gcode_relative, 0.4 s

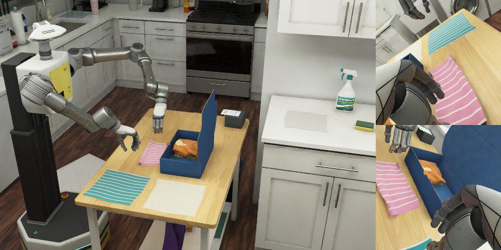R 586 -253 170, 2 1 -100, 81 59 2, 22, tips 15 31 134, 25 70 135, 7 69 136, -11 70 131. L 633 97 104, 1 -1 -100, -13 99 -2, 40, tips 14 -22 134, 25 -79 135, 7 -78 135, -11 -79 132. Base. Camera 1264 -2031 1245, -19 87 -45, 98 21 0

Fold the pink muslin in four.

T1 G91 G1 X-10.7 Y-13.5 Z2.1 A-0.3 B0.8 C3.6 S22.6
T2 G91 G1 X-0.8 Y-1.9 Z-4.4 A0.3 B0.5 C-7.8 S39.5
